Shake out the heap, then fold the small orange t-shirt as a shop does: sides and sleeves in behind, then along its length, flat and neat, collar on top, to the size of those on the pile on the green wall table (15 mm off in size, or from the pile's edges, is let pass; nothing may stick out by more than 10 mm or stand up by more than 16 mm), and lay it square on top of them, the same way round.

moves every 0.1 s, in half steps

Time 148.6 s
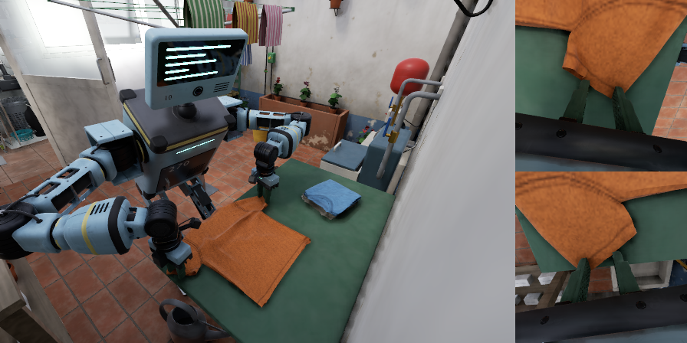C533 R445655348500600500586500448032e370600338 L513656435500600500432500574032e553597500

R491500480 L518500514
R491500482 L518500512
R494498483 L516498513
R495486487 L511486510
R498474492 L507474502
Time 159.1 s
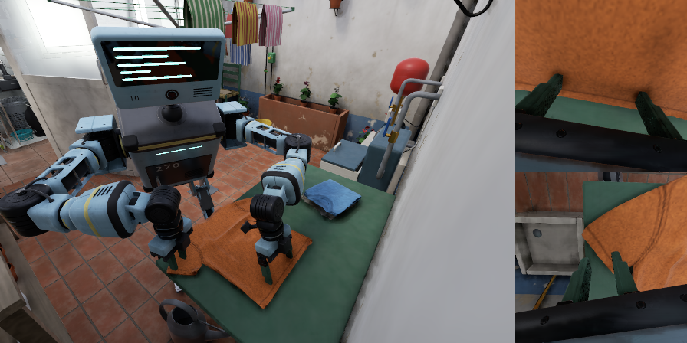C533 R447646351500600500539500592029e371597351 L523656354522596483561500579100e540596434

L505502497
L507502496
L507500494
L507500494
L505500495
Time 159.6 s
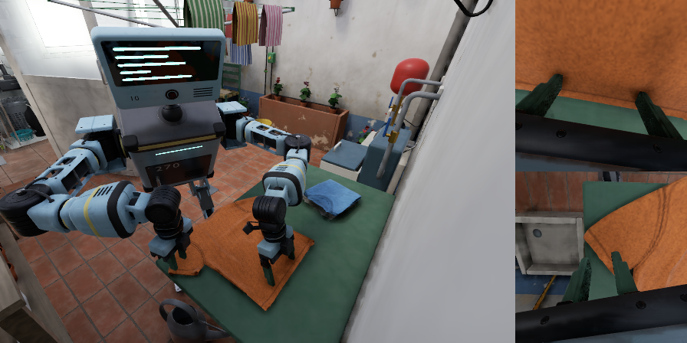C533 R447646351500600500539500592029e371597351 L525656353522596483561500579100e539596433

hold
hold
L500502500
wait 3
L500498500
L500486500
L500476498500500500490
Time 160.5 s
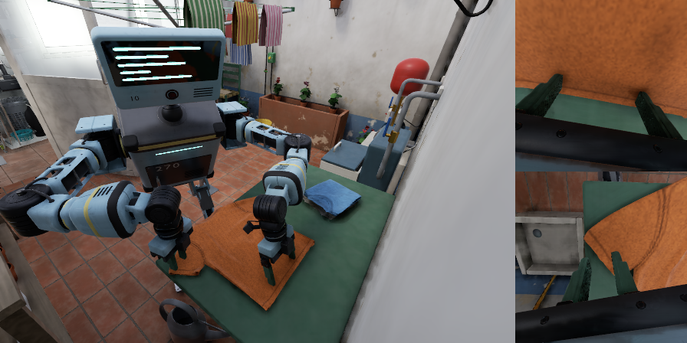C533 R447646351500600500539500592029e371597351 L525654352522596483561500579100e539596433

L496476493
L491484488500500500480
L487486481498500499500
L483486475498500499490
L477488469498500499500
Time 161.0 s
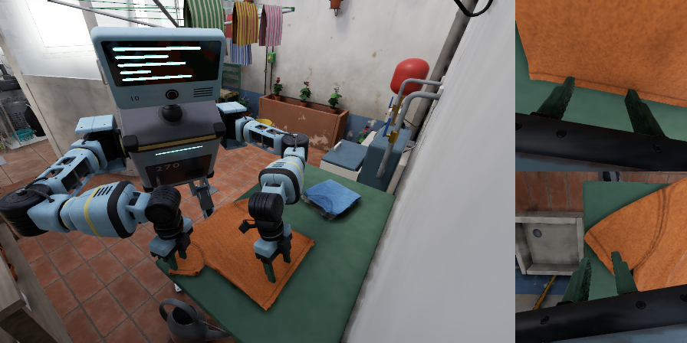C533 R447646351500600500539500592029e371597351 L521650348523596482561500579069e536594430

L475490465497500497490
L474490461
L473492458499500496490
L470496454497500497500
L467500453497500497490
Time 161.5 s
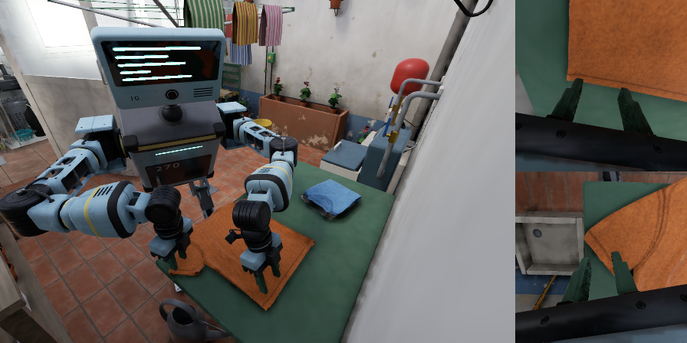C533 R447646351500600500539500592029e371597351 L514648336526595480561500579042e525593421

L470502454
L470504456498500499490
L474504461
L477504467498500499500
L487502481
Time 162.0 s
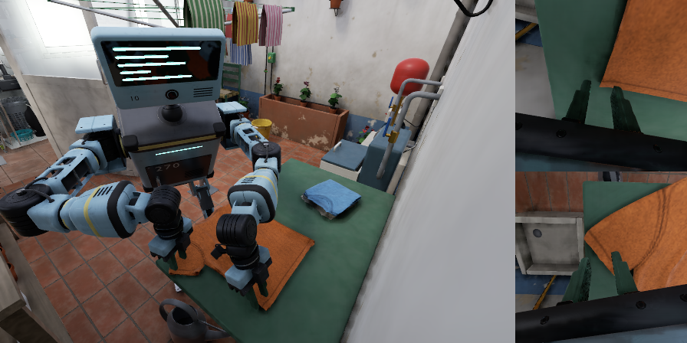C533 R447646351500600500539500592029e371597351 L507649326527594479561500579028e511595413

hold
hold
hold
R501510498500498498500 L506506500
R505522495 L513512503
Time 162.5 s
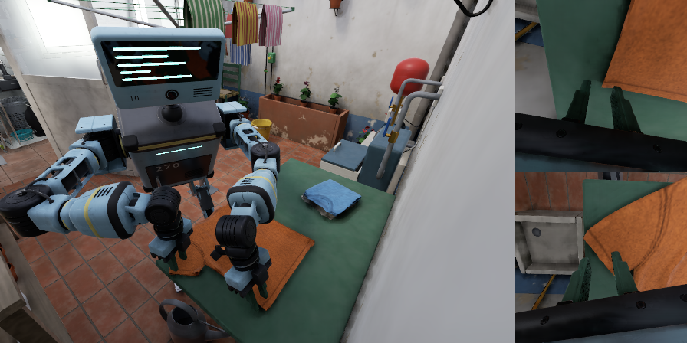C533 R447647350501600500538500592029e371597351 L508650326527594479561500579028e510595412

R507528494 L517516504
R507526494 L517514504500500498500
R503522497 L509514502
R500518500 L502512500
R500516500 L500512500
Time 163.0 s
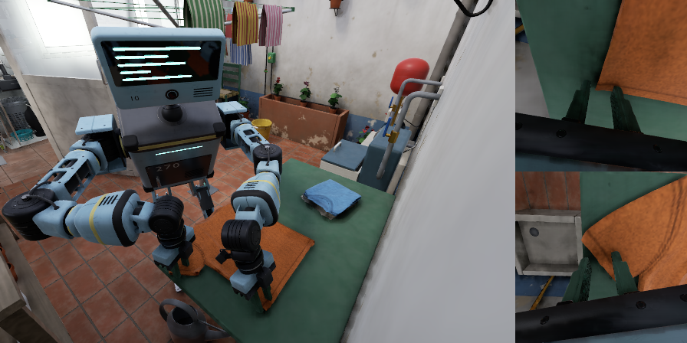C533 R448653349500600500538500592029e372600351 L510654327527594479561500579028e512597413

R500514500 L500510500
R500510500 L500506500
hold
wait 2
L500502500
R500502500 L500504500
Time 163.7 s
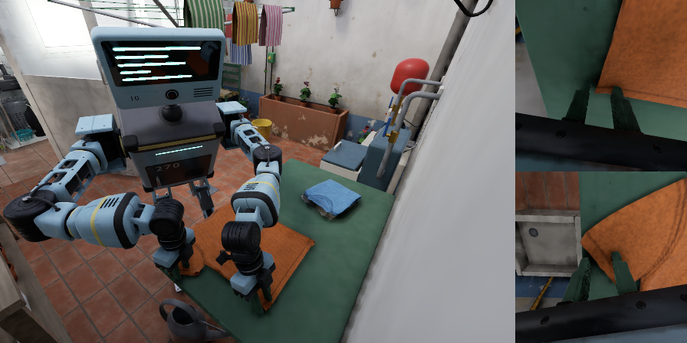C533 R448655349500600500538500592029e372601351 L510655327528594479561500579028e512598413

R500506500 L502506500
R500508500 L502506500
R500506500 L501506498
R500506500 L501504498
R500506500 L502506500
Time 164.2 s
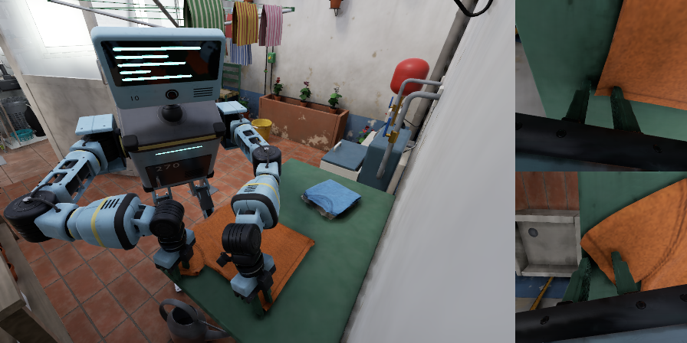C533 R448656349501600500538500592029e372602351 L511656326528594479561500579028e512599413

R500506500 L502506500
L501506498
R500508500 L501508498
hold
hold
R500508500500500502494 L502508500500500502494
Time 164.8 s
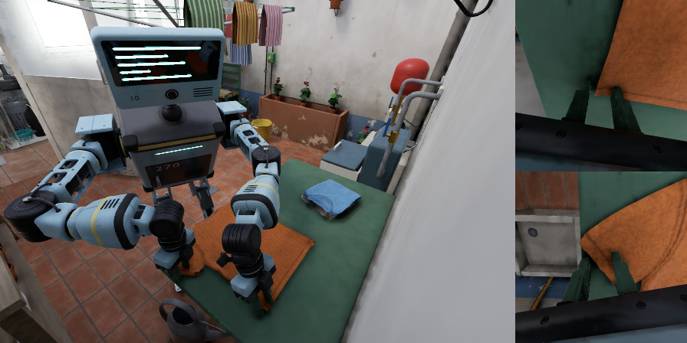C533 R448656349501600500538500592029e372602351 L511656326528594479561500579028e511599413

R500506502 L504506501
R503506503498500500494 L505506503500500500493
R503506505 L505506505
R501506506500500500494 L505506505500500500494
R501506506 L505508505
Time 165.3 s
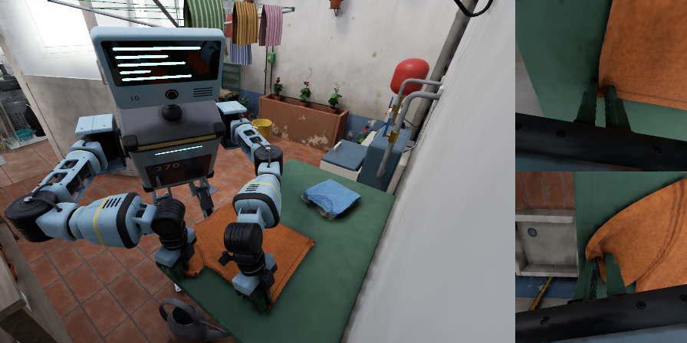C533 R449656351501600500538500592012e372602351 L512656327528594479561500579012e513599414

R501508504500500502497 L505508503500500502497
R503506505 L505506505
R503506505500498500495 L505506505500500500495
R502508508500498500495 L505508505
R501506504500500500500 L503508503
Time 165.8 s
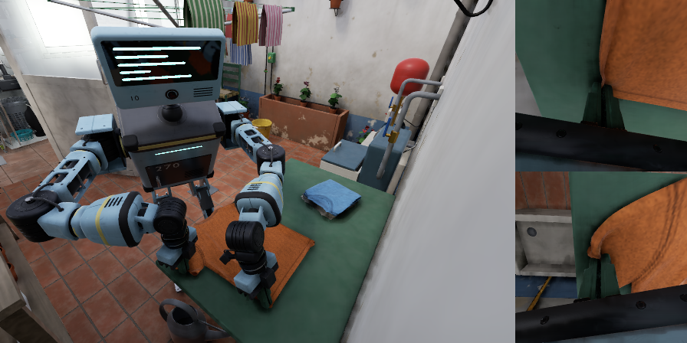C533 R449656352501600499538500593003e373602351 L512656328527594478561500579003e515598415

R501506504
hold
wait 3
R501494504502504501500 L505502503502500501500
R503480505502508501500 L505496503504500501500
R506468507500510502500 L505490503
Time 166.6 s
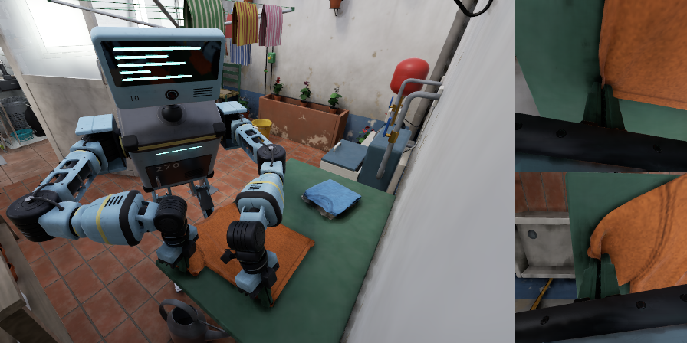C533 R450655352500600500540500592003e374601351 L513656329527594479561500579002e515598415

R509464510500510500500 L503486503
R512464515500510500500 L504484507
R513468519500510500500 L506484507
R516470523500510500500 L508486508
R519472526500510500500 L506488509
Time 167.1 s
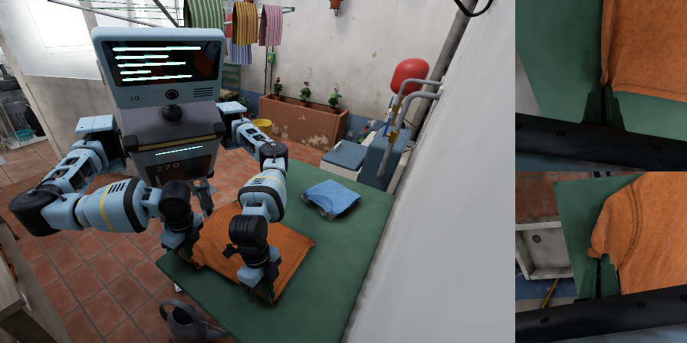C533 R453645357500600500549500587003e377597352 L514652330527594480561499579002e518596416

R522476528500508500500 L507490511
R521480526500508500500 L507492511
R512490515 L505496505
L502498501
R500500500
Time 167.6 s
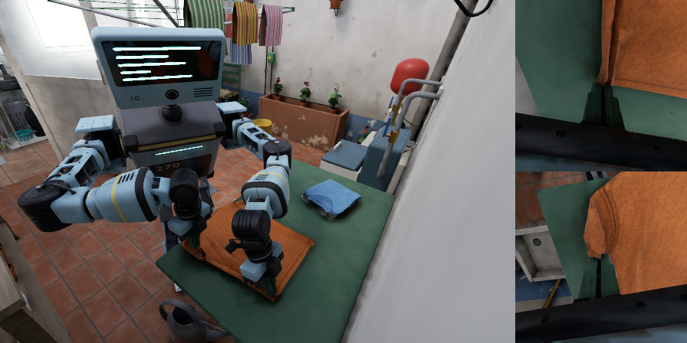C533 R457641362500600500554500584003e382595353 L516650332527594480561499579002e520595418

hold
L500500500
hold
hold
R509492512500504500500 L501494504
R519482526500508500500 L504488507498500500500
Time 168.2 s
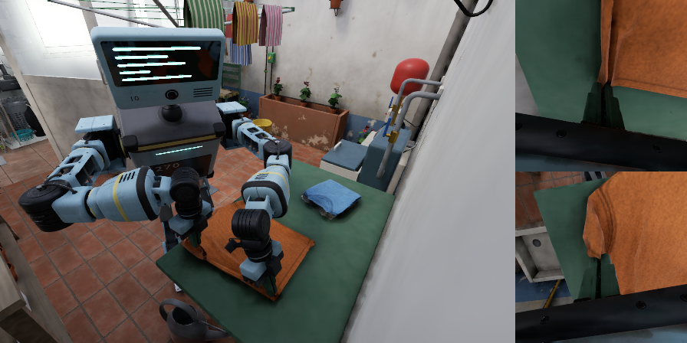C533 R458640363500600500555500583003e383594353 L516650333527594480561499579002e520595418

R525482535500508500500 L509488510
R528488538500510500500 L509494512
R531494540500510500500 L510498514
R531498540500510500500 L512498515
R531502540500510500500 L512500515
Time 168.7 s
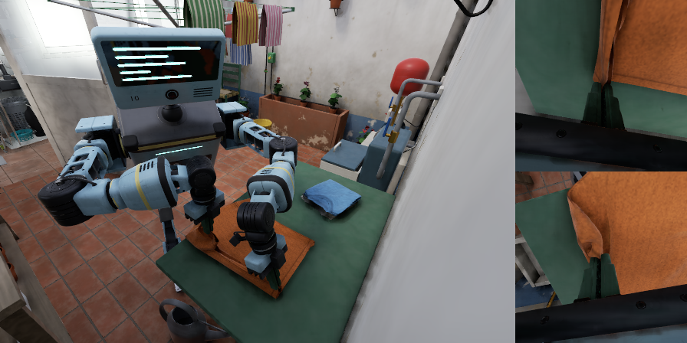C533 R466637374500600500563500578003e392593356 L519648336527594479561500579002e525593421

R528506538500510500500 L512502514
R528510538502510500500 L510504514
R528512538502510500500 L510506514
R527516534500510500500 L509506512
R524518531500508500500 L509508512
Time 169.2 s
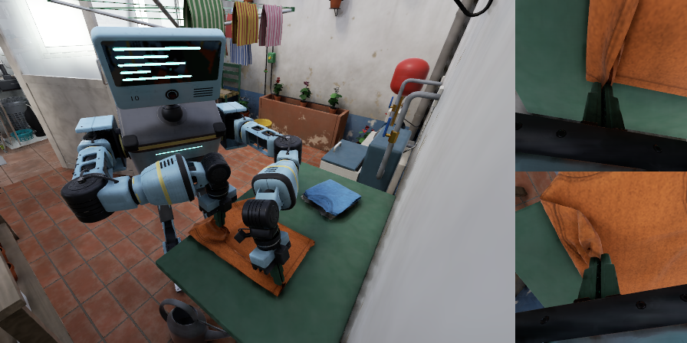C533 R474641383500600500569500572003e401594359 L521649340527594479561500579002e529594424

R522522528500508500500 L509508510
R519522524500508498500 L506508509
R514524521500508498500e519504510 L506508507
R513524519500508500500 L505510505
R510522514500508500500 L503510505
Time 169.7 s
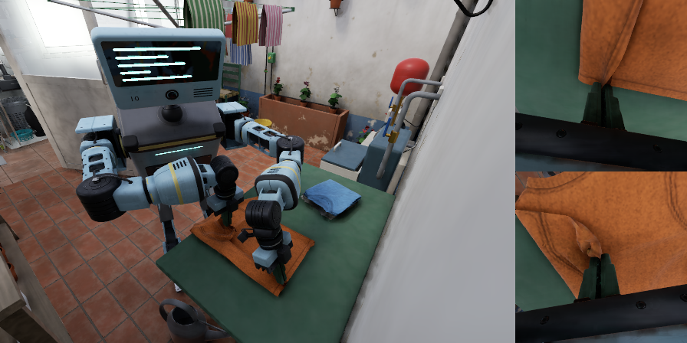C533 R478647389500600500575500566003e407596362 L523652342527594479561500579002e532595426

R506520509500506500500 L503506503
R503510505
L500502500
hold
hold
hold
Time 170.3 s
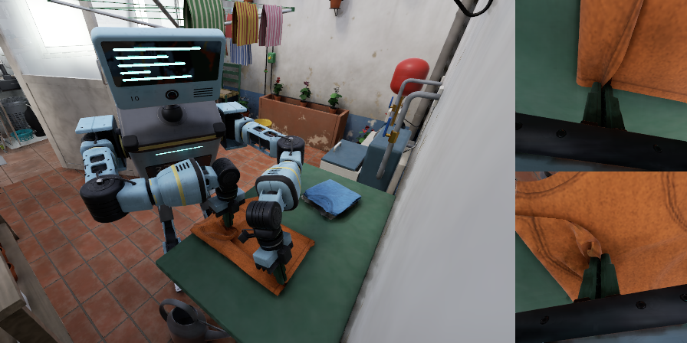C533 R479649390500600500576500565003e408597363 L523652342527594479561500579002e532595426

R503506503500504500500 L503500505
R506510507500508500500 L507502511
R509514510500508500500 L511504512500498500500
R508512508500506500500 L509506512
R506512507500504500500 L506506509
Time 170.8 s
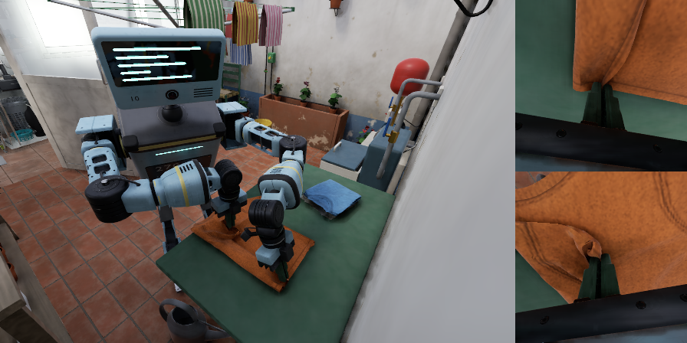C533 R481651392500600500579500561003e410598364 L525653345527594479561500580002e535595428

R503512505 L506506507
R503512505 L503506505
R503508503 L503506505
R503504503
hold
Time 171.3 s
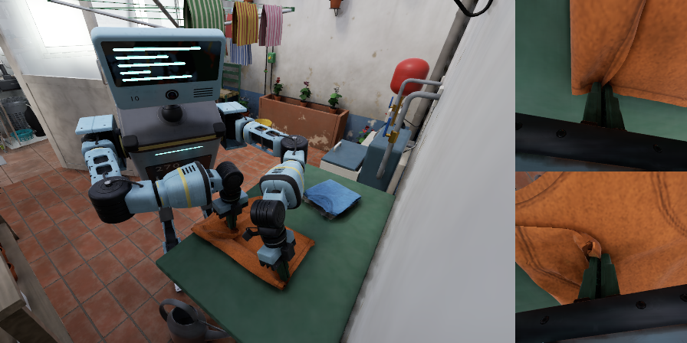C533 R481654393500600500580500561003e411600365 L526654346527594479561500580002e536596430

hold
hold
R497502497 L498500499
R497504495500500500506 L497500497500500500506
R500502498 L500500498
R503500503500500500512 L503502503500500500512
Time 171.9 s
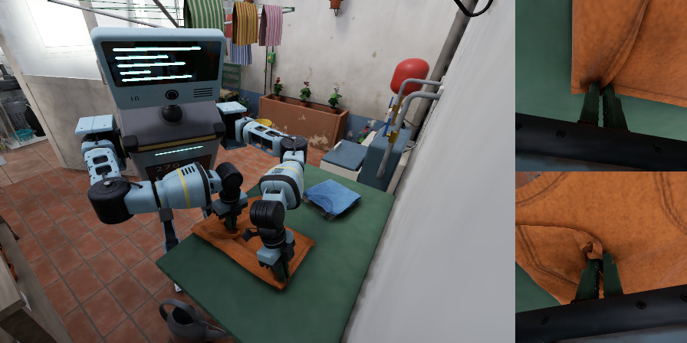C533 R481654393500600500580500561014e410600365 L526654346527594479561500580013e535596429

R504500507 L503500505
R504500507500500500506 L503500505500500500506
R504500507 L505500505
R502500508500500500506 L506500507500500500506
R502500510 L506500507
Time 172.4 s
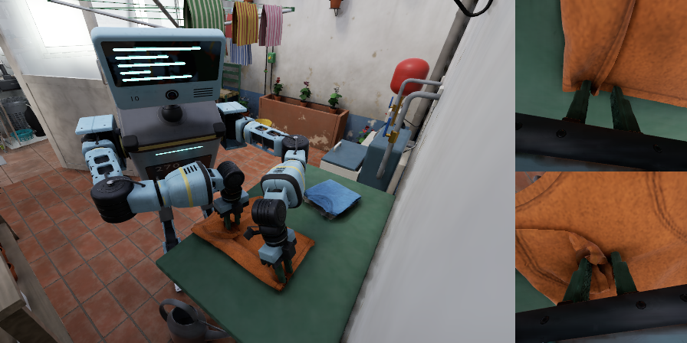C533 R482654395500600500580500561028e412600365 L527655347527594479561500580028e537596431

R502500510 L506500509
R506500517 L509500512
R510500522 L510500516
R511502526 L513500517
R511502526 L513500517
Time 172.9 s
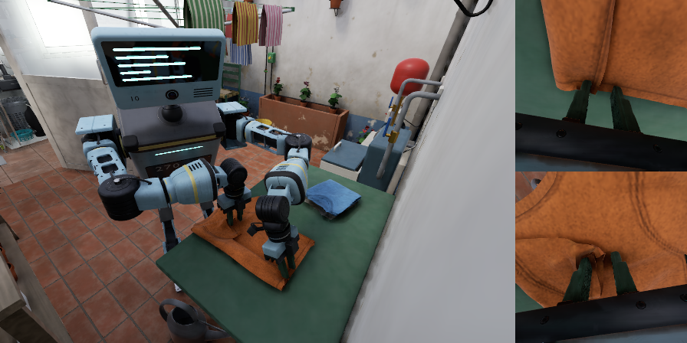C533 R484654399500600500580500561028e415600368 L529655350527594479561500580028e540596434

R511500526 L513500517
R511500526 L513502517
R511500528 L513502517
R511498526 L513498517
R511482518 L510482514
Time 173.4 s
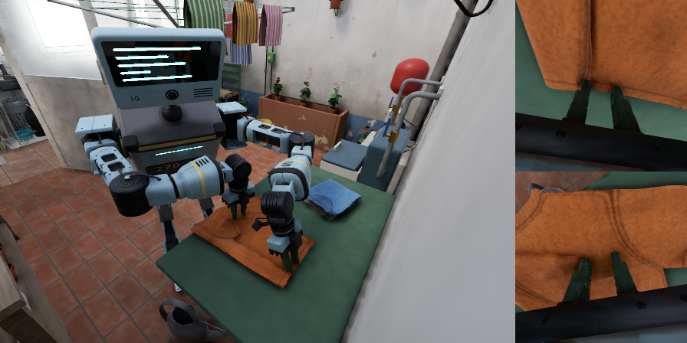C533 R487654407500600500579500561028e419600372 L533654356527594479561500580028e544596439

R510466508 L507466511
R509458504 L504458509
R507460504 L502462510
R505476503 L501478506
R502492501
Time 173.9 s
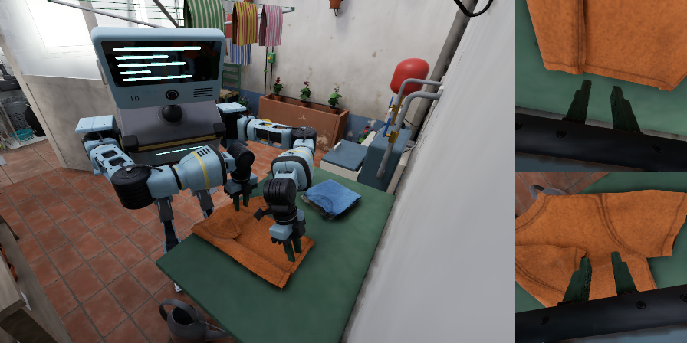C533 R489645408500600500580500561028e421595373 L534646358527594479561500580028e545592441

hold
L500500500
B500500501
B500500511
B500500528
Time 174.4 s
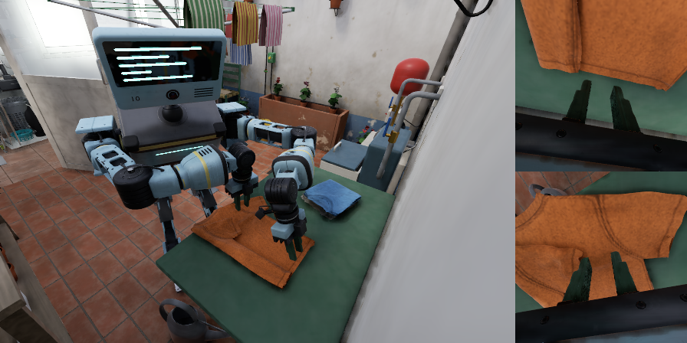C533 R491645410500600500578500562028e423595374 L536646360528594480559500581028e546592443

B500500545
B500500555
R500500500 B500500557
B500500550
B500500535
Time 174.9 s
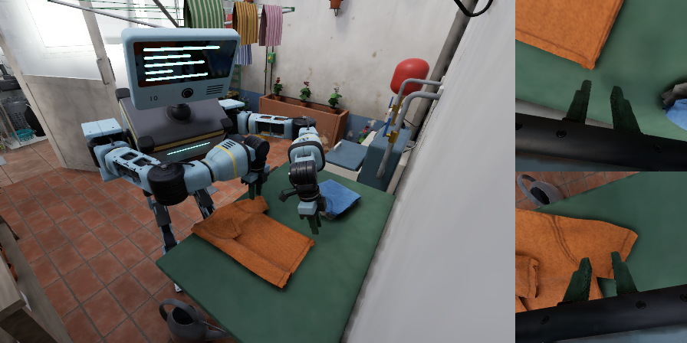C533 R502645425500600500566500575028e442595378 L556646384531594485544500590028e551592468

L500500498 B500500516
hold
hold
hold
hold
L500500500
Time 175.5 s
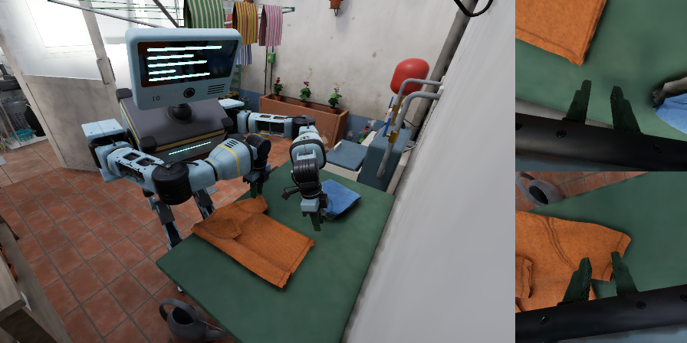C533 R503645427500600500564500577028e445595378 L558646388531594486541500591028e551592472

L496500493500502500500 B500500503
L489500482500504500500 B500500507
L483500475500504500500 B500500512
L477500469500506500500 B500500516
L477500467500506500500 B500500518
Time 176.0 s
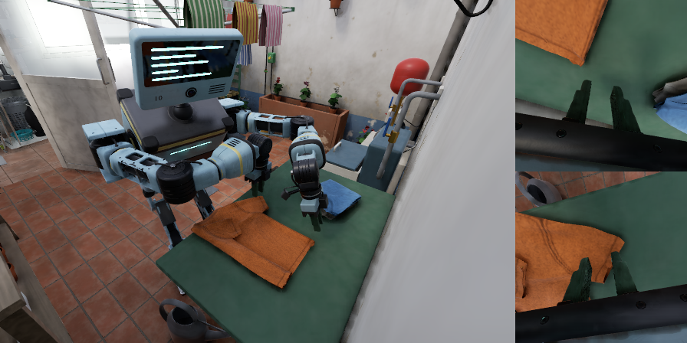C533 R505645430500600500561500579028e448595380 L558646388531594486541500591028e549592472

L477500467500506500500 B500500517
L482500472500506500500 B500500515
L486500479 B500500511
L493500489500502500500 B500500506
hold
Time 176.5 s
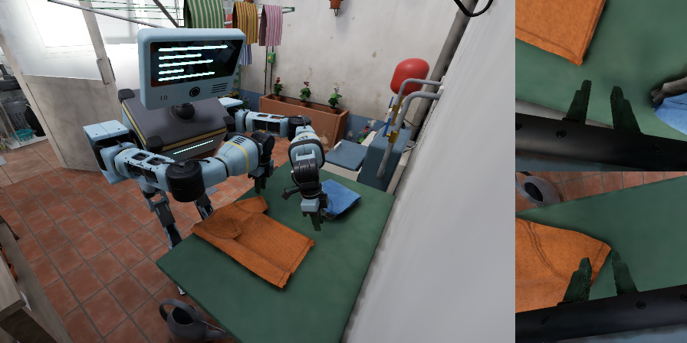C533 R507645435500600500558500582028e453595382 L558646388531594487541500591028e547592472

hold
R503502495500506500500 L494502493503506503500
R504504491500514500500 L488504486504510509500
R505506488500520500500 L483506482507514511500
R507508486500522500500 L481508482507518513500
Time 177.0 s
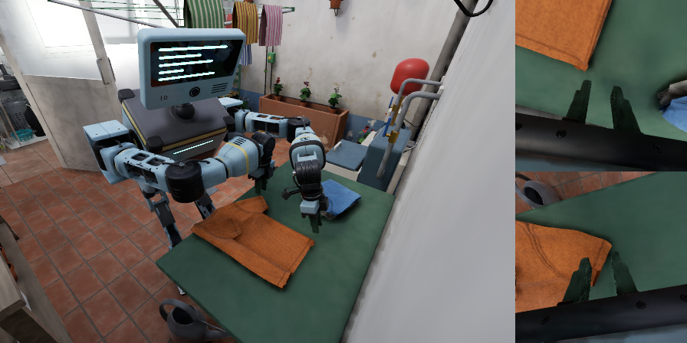C533 R508646433500600500565500576028e453596381 L556647386525596488547499588028e545593469

R509508485500524500500 L479508481508518514500
R509506485500524500500 L480508480508518514500
R507506488500522500500 L481506482507516511500
R505504488500516500500 L486504487504512509500
R502502493500510500500 L492502492503508505500
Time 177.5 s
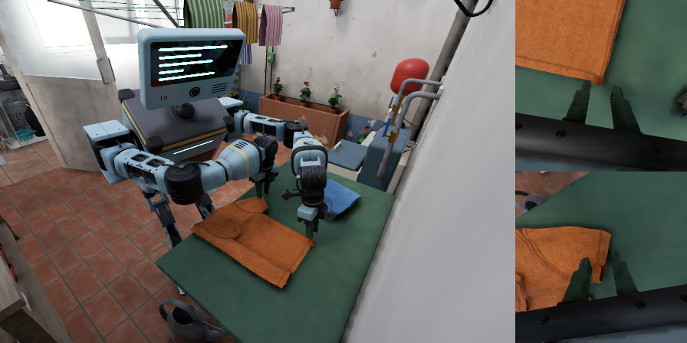C533 R510648430500600500578500562028e453596380 L551648381512599491560500580028e542595463

hold
hold
hold
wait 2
L502500501
hold
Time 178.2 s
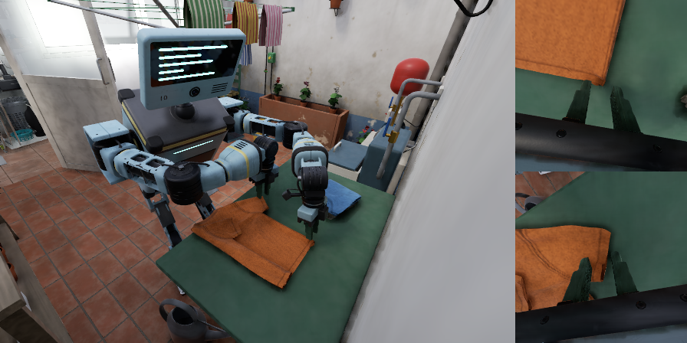C533 R510648429500600500579500561028e452596380 L551649381511599492561500579028e541595462

hold
hold
R498508500 L498508499
R499518502 L495516497
R498522500 L495520495
R496520501502498500500 L495518495
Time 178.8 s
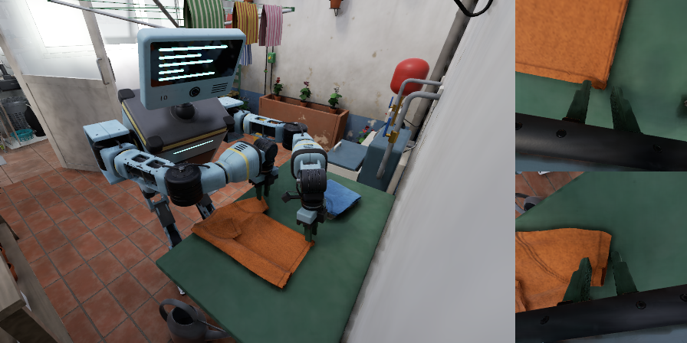C533 R510651430500600500579500561028e452598380 L550651380511599492561500579028e541596462

R496518501 L498516499
R500516500 L500512500
R500514500 L500512500
R500512500 L500512500
R500508500 L500508500
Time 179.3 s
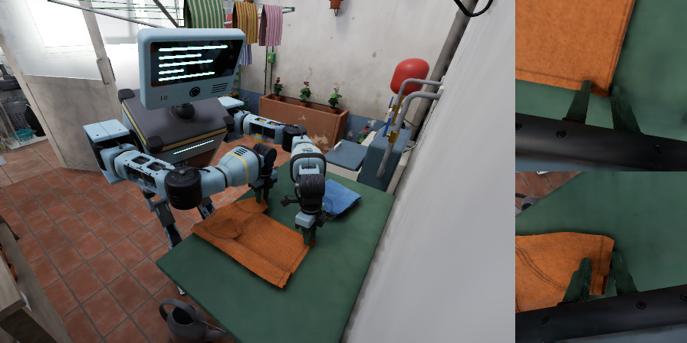C533 R509655430500600501579500561028e452600379 L550655380511599492561500579028e541598462

hold
hold
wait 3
R500502500 L500502500
R500504500 L502506500
R500506500 L502506500
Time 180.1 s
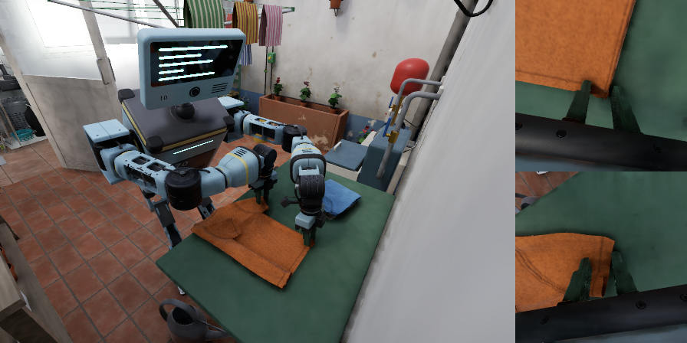C533 R509656430500600501579500561028e452601379 L550656380511599492561500579028e541598462

R500506500 L500506500
R500504500 L500506500
R500506500 L502506500
L502506500
L500506500
L500506500
